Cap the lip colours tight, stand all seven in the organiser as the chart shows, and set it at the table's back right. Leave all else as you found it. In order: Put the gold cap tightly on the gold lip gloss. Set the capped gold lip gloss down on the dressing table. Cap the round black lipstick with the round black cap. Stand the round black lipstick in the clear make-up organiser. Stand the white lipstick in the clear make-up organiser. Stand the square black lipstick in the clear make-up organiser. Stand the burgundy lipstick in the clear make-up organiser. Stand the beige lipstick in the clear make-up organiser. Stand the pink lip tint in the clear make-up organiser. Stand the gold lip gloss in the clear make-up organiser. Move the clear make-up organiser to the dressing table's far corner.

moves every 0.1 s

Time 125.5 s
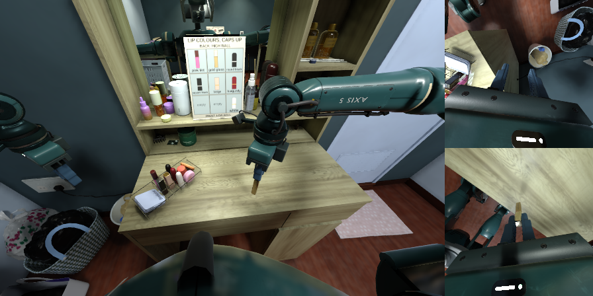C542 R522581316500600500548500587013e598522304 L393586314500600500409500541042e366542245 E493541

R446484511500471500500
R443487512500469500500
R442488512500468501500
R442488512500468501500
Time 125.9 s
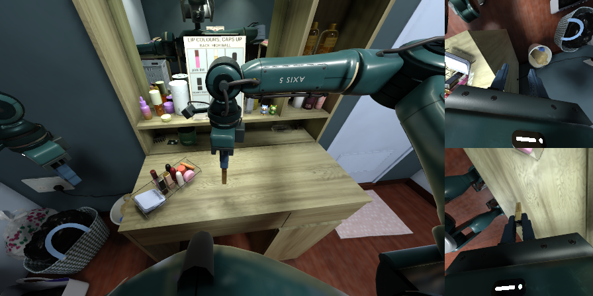C542 R498575321501600499504501600013e575518313 L393586314500600500409500541042e367542245 E493541

R442487512500468501500
R442487512500468501500
R442488512501468501500
R442488513501468501500
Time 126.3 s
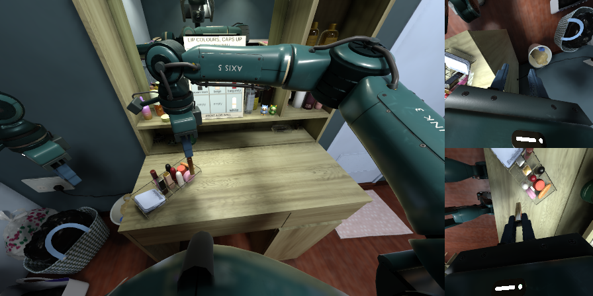C542 R473570326501600499459501591013e550519316 L393586314500600500409500541042e367542245 E493541

R443488513501468501500
R444489513500469501500
R450493511501473500500
R468503508501482500500
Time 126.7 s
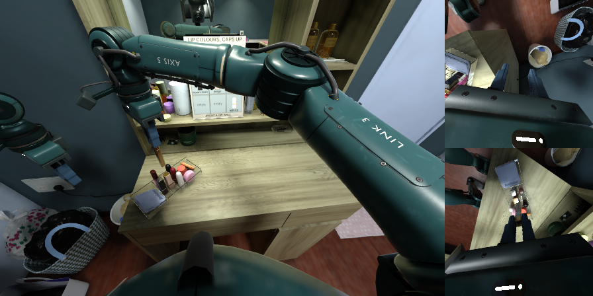C542 R451566330501600499425501566013e525520309 L393586314500600500409500541042e367542245 E493541

R486511504501492501500
R497511503
R500505502
hold
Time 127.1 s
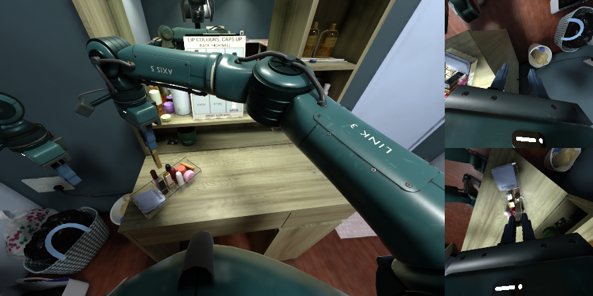C542 R449570331500600500423500563013e521523308 L393586314500600500409500541042e367542245 E493541

hold
hold
R500510501
R499521502501501500500
R499528502
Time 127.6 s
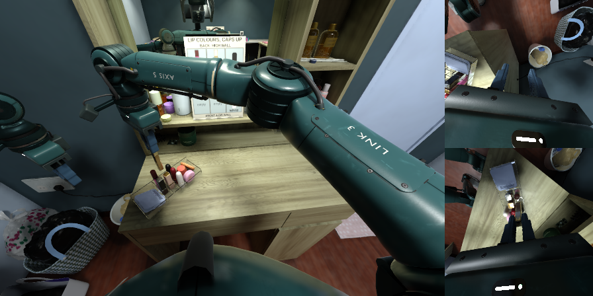C542 R450573331500600500423500564013e521525309 L393586314500600500409500541042e367542245 E493541

R500529501500501500500
R500526500
R500523500
R500520500
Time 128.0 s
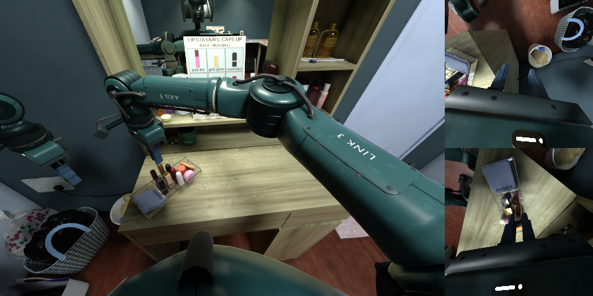C542 R449585332500600500424500565013e521530310 L393586314500600500409500541042e367542245 E493541

R500519500
R500515500
R500511499
R500505500
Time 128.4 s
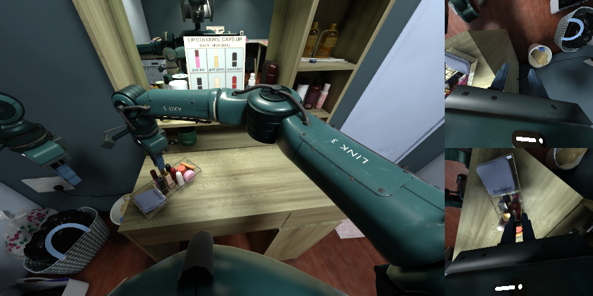C542 R449591332500600500424500565013e521534311 L393586314500600500409500541042e367542245 E493541

hold
hold
hold
R500501500500500500510
R500501500500500500505
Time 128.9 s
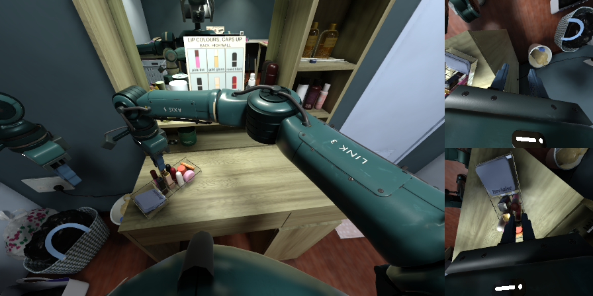C542 R449592332500600500424500565013e521534311 L393586314500600500409500541042e366542245 E493541

hold
hold
R500494500
R500483500
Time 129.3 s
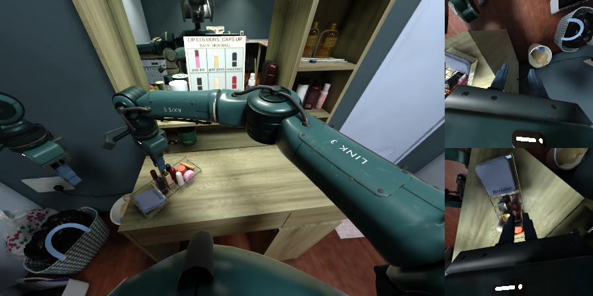C542 R449592332500600500424500565018e521534311 L393586314500600500409500541042e367542245 E493541

R503475499497500503540
R508473497490500509540
R513476496483500514540
R517482495478500518540
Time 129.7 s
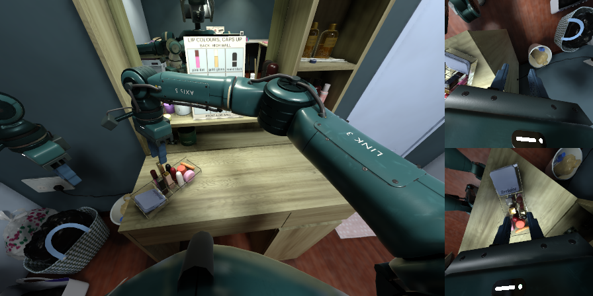C542 R452581331489599487424500565038e530532314 L393586314500600500409500541042e366542245 E493541

R515494496480500517540e538519513
R509508498488500510540e521516507
R502514498495500503540
R500509499499500500540
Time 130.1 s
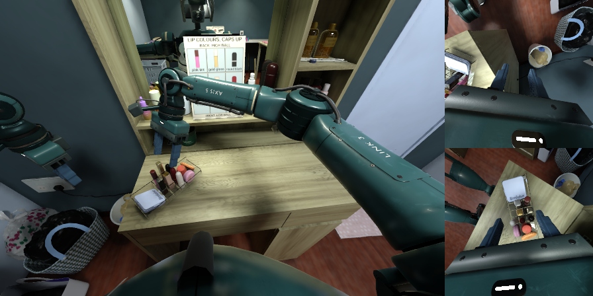C542 R456582329473591469424500565074e540538317 L393586314500600500409500541042e367542245 E493541

R500503500500500500536
hold
R500500500
hold
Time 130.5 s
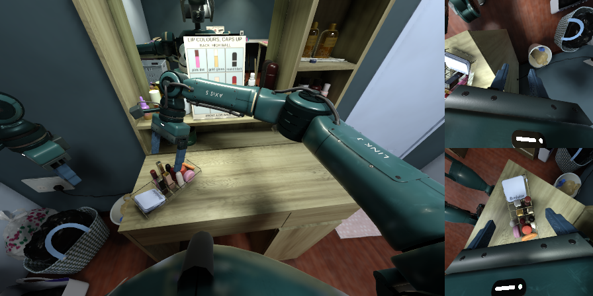C542 R456583329473591469424500565110e540538317 L393586314500600500409500541042e367542245 E493541

hold
hold
R500508501500500500496
R500518501
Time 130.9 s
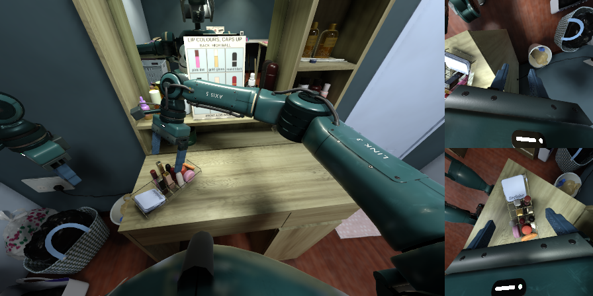C542 R457585330474591469424500565106e540539318 L393586314500600500409500541042e367542245 E493541

R500528500
R499534499
R499537499
R499537499
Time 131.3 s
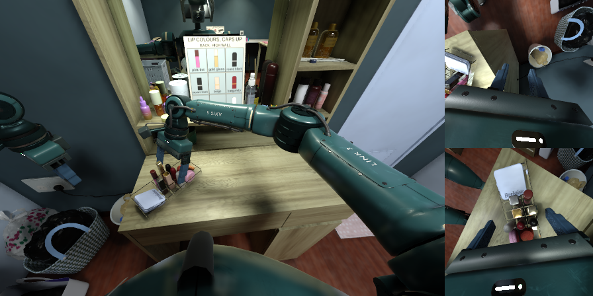C542 R456597329474591469424500565106e540546317 L393586314500600500409500541042e367542245 E493541

R499534499
R499529499
R499521499
R499514499
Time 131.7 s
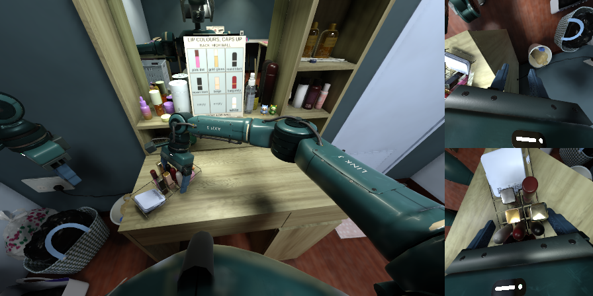C542 R456610329474591469424500565106e539553316 L393586314500600500409500541042e367542245 E493541

R500506500
R500502500
hold
R500500500500500500460
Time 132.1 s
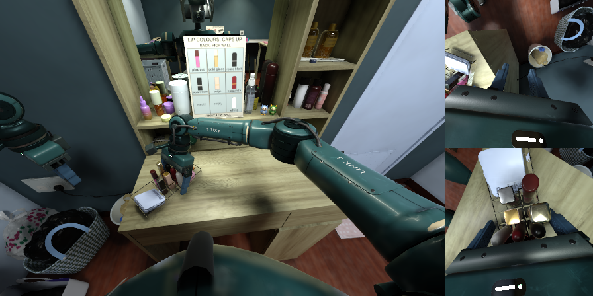C542 R456612329474591469424500565106e539553316 L393586314500600500409500541042e367542245 E493541

R500500500500500500460
R500500500500500500460
R500500500500500500460
R500500500500500500460
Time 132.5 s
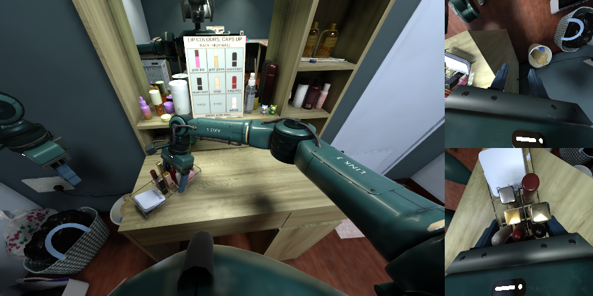C542 R456612329474591469424500565084e539553316 L393586314500600500409500541042e367542245 E493541

R500500500500500500490
R500500500500500500490
R500500500500500500490
hold
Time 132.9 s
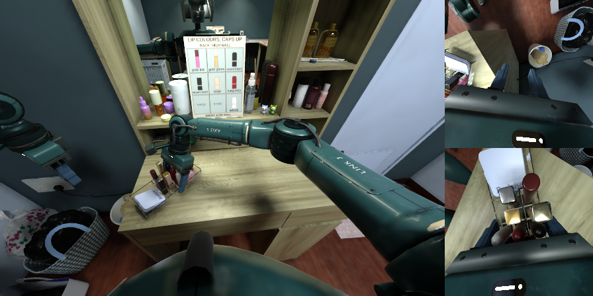C542 R456612329474591469424500565083e539553316 L393586314500600500409500541042e367542245 E493541

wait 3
R500497500
R501494500
R505488502
R511484504500502500500
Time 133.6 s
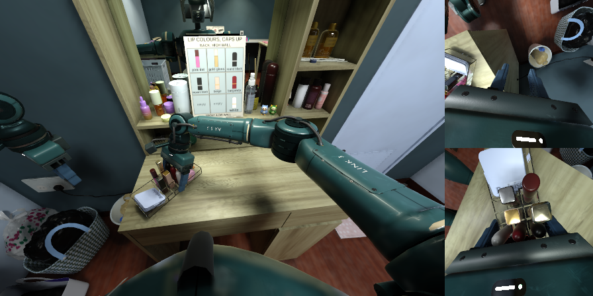C542 R457609329474592469424500565083e540552317 L393586314500600500409500541042e367542245 E493541

R521482507500504500500
R531483510500505501500
R541489513499507501500
R547494515499508500500
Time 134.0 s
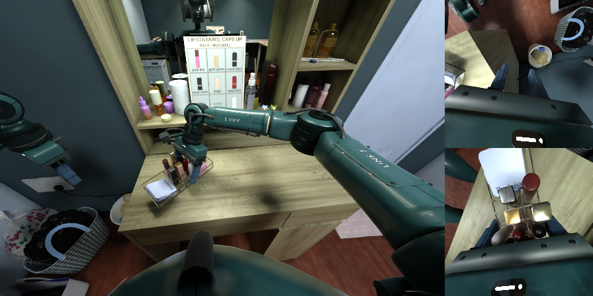C542 R469603333471591472429499570083e554549319 L393586314500600500409500541042e367542245 E493541

R550497516499508500500
R551498516500508500500
R551499516500509500500
R551499516499509500500e542497490
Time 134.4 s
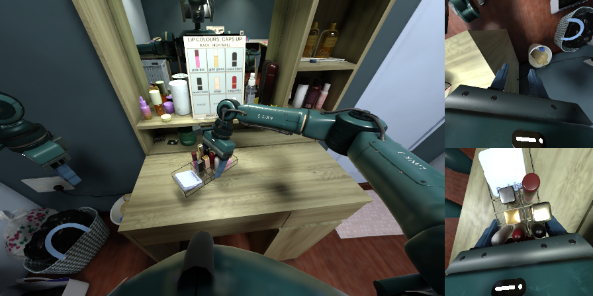C542 R491603340468592476438499579083e574549317 L393586314500600500409500541042e367542245 E493541

R551499516499508500500e538496489
R551499517500508500500e538497486
R551499517500509500500e535499485
R551499517500509500500e531498485
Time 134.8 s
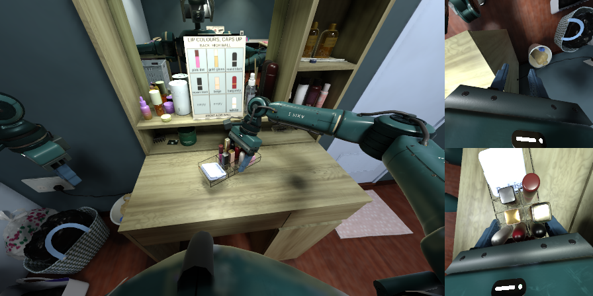C542 R512603347465591479449500586083e590548311 L393586314500600500409500541042e367542245 E493541

R551500516500508500500e529499484
R551500516500508500500e527498484
R551500517500509500500
R552498518500509500500
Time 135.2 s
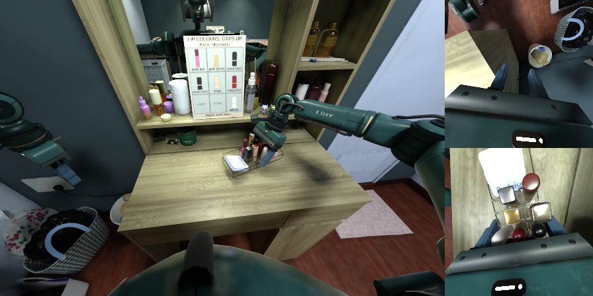C542 R531603353463591483458500591083e601547304 L393586314500600500409500541042e366542245 E493541

R552498517500509500500
R551499516500509500500
R551500516500508500500
R551500517500508500500
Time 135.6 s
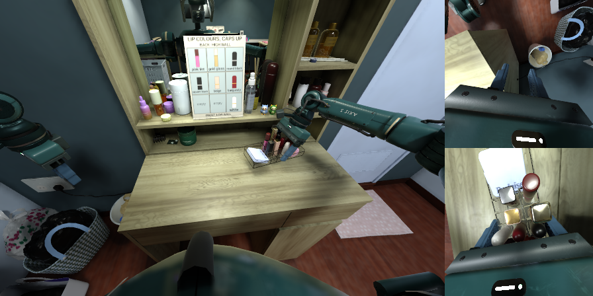C542 R554603360461591488471500596083e608547299 L393585314500600500409500541042e366542245 E493541

R550501517500509500500
R548504516500508500500
R543508514500507500500
R535512512500506500500
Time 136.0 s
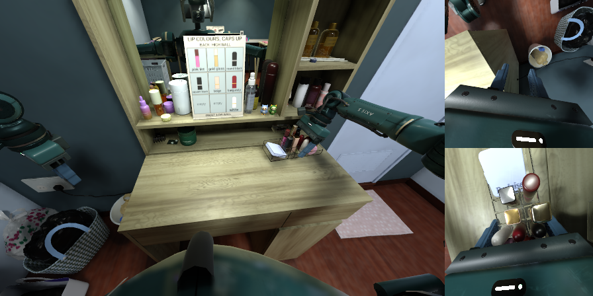C542 R577605367460591493483500599083e610548297 L393585314500600500409500541042e366542245 E493541

R524514508501504500500e498502501
R514514505501503500500
R506510503
R501506501
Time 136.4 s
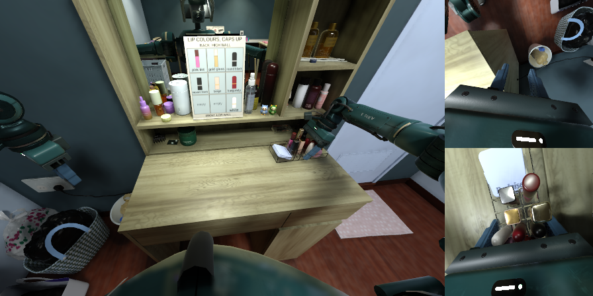C542 R584611370460592495488500599083e608550298 L393586314500600500409500541042e366542245 E493541

R500502500
hold
hold
R500502500500500500518
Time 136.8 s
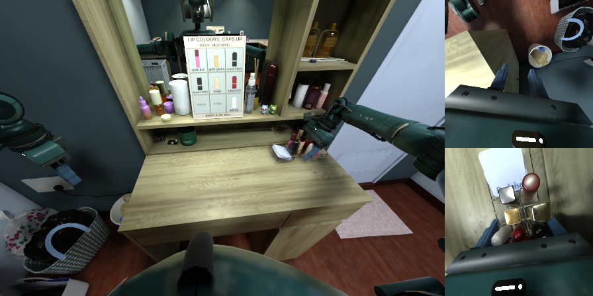C542 R584611370460591495488500599083e608550298 L393586314500600500409500541042e367542245 E493541

hold
hold
hold
hold
hold
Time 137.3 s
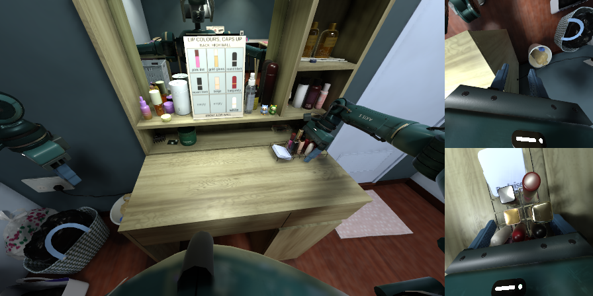C542 R584612370460591495488500599101e608550298 L393586314500600500409500541042e367542245 E493541

R501494500
R501483500
R502467500
R503452500
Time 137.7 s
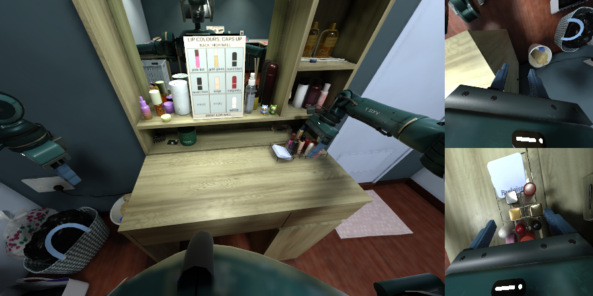C542 R585603370460591495488500599101e609547298 L393586314500600500409500541042e366542245 E493541

R504442499
R504434498
R504449483
R505473462
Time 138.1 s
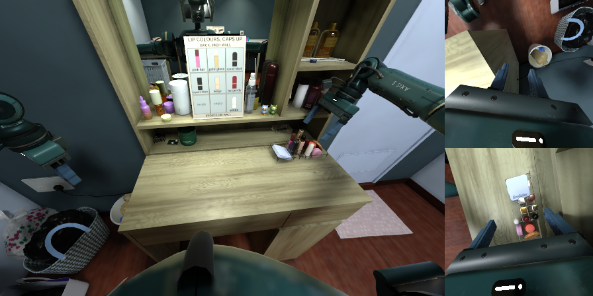C542 R586580365460591496488500599101e612539295 L393586314500600500409500541042e367542245 E493541

R505491446
R504497440
R503498445
R502499458
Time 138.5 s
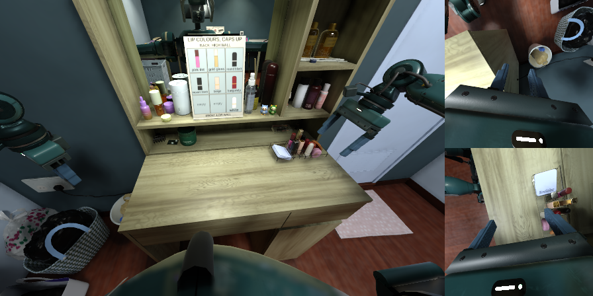C542 R588578342460592496489499599101e626540274 L393586314500600500409500541042e367542245 E493541

R501500474
R500500488
hold
hold
hold
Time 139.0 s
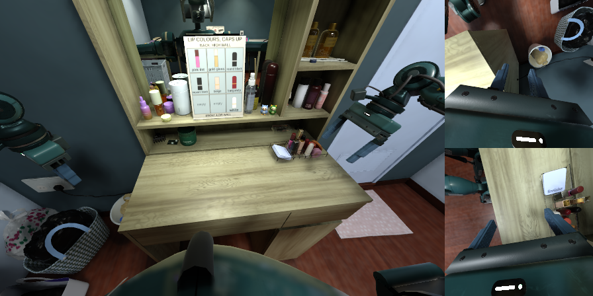C542 R588578337460591496488500599101e629540268 L393586314500600500409500541042e367542245 E493541

R500501500
hold
hold
hold
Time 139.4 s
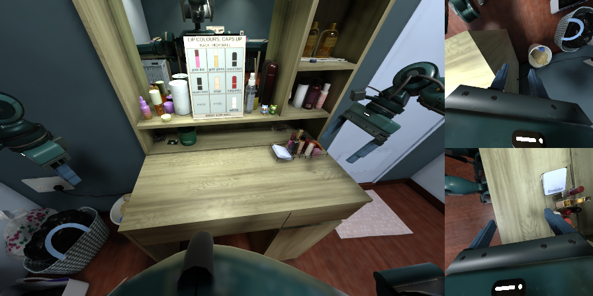C542 R588578337460591495488500599101e629540268 L393586314500600500409500541042e367542245 E493541

hold
hold
hold
hold
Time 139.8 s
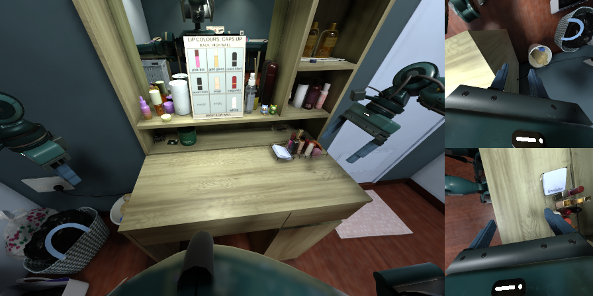C542 R588578337460591495488500599101e629540268 L393586314500600500409500541042e367542245 E493541

done
